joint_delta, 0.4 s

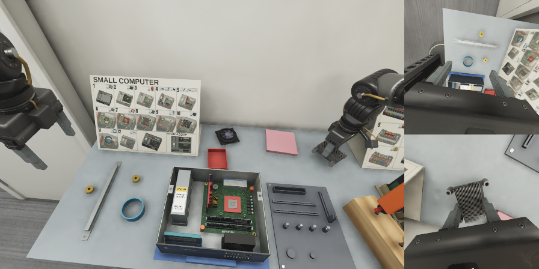R joints 93 47 -122 65 -64 14 83, 571 -514 62, 0 0 -100, -47 88 0, 47. L joints 135 44 -122 125 -73 26 -117, 430 310 306, 0 0 -100, 97 -23 0, 87. Torso joints 781. Base. Head -3 47. Camera 130 -5 650, 68 -3 -73, -5 -100 0

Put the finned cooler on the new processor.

R562490516712464440392492 L500501500501500499500500 B500500500 E501500
